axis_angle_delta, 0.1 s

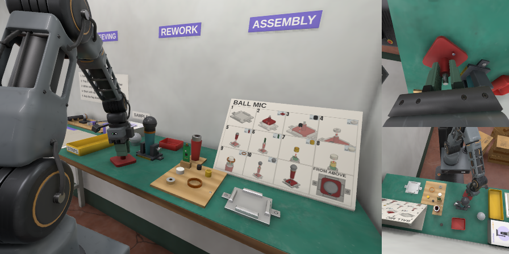R 449 140 43, 5 -11 -99, 94 34 1, 20. Base. Camera -63 -305 319, 92 31 -25, 34 -94 7

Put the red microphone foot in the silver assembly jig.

position: 0.0 -0.1 -0.4; rotation: -0.10 0.99 0.09 0.3; gripper: 0.0
base: 0.0 0.0 0.0
